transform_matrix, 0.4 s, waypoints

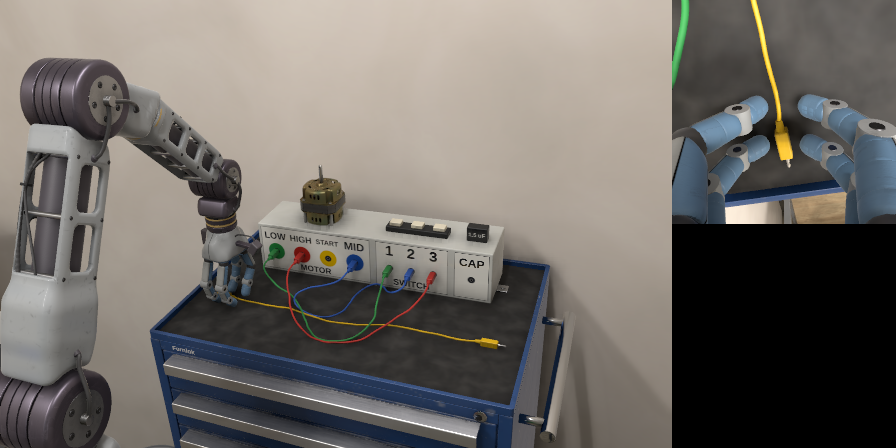R 763 15 18, -1 0 -100, -99 13 1, 23, tips 19 -20 146, 18 19 147, -18 21 146, -18 -21 146. Camera -199 -690 737, 81 39 -44, 40 -91 -6
matrix: -0.131 -0.991 -0.011 0.763 -0.991 0.131 0.000 0.015 0.001 0.011 -1.000 0.018; gripper: 0.023; thumb: 0.019 -0.020 0.146; index: 0.018 0.019 0.147; middle: -0.018 0.021 0.146; ring: -0.018 -0.021 0.146

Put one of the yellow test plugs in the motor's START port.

matrix: -0.131 -0.991 -0.009 0.763 -0.991 0.131 0.000 0.015 0.001 0.009 -1.000 0.015; gripper: 0.010; thumb: 0.019 -0.013 0.146; index: 0.018 0.011 0.146; middle: -0.018 0.015 0.146; ring: -0.018 -0.014 0.146
